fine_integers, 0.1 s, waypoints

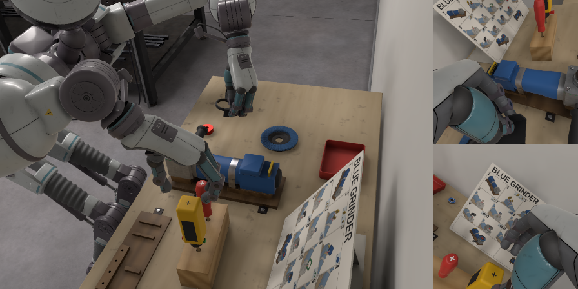R 675 -475 273, -1 0 -100, 100 1 -1, 62, tips 22 17 153, 34 100 155, 9 99 155. L 670 -66 155, -21 -1 -98, -62 77 12, 0, tips 21 -51 152, 33 -66 154, 9 -65 154. Base. Camera 908 -952 817, -25 72 -65, 96 25 -9
67502,-47515,27287,-22010,-22287,68,6169,2161,1707,15342,3366,9954,15489,889,9876,15454,66959,-6564,15492,9954,-27655,-848,0,2148,-5073,15226,3305,-6553,15381,924,-6502,15366,0,0,0

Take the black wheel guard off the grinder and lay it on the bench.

67849,-47242,27124,-21989,-22333,-46,5559,2164,2118,15346,3364,9624,15491,890,9618,15453,67679,-5346,8492,10019,-27619,-1026,0,2800,-9128,12951,2917,-4592,14408,693,-4498,14167,-15,19,0
